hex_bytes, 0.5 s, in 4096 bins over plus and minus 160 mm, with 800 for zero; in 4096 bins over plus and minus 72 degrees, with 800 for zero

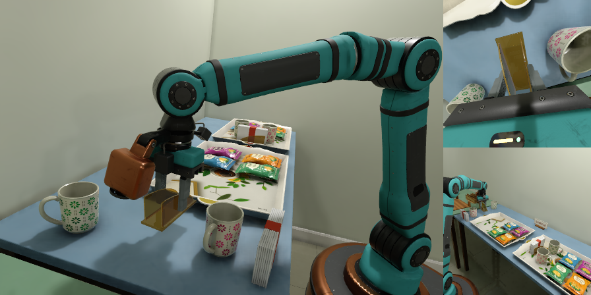R -73 284 490, 0 100 0, 91 0 -41, 42. Camera 366, 3 31 95, 99 -11 0

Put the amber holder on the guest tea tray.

9D782D6A27FA8065EBA20
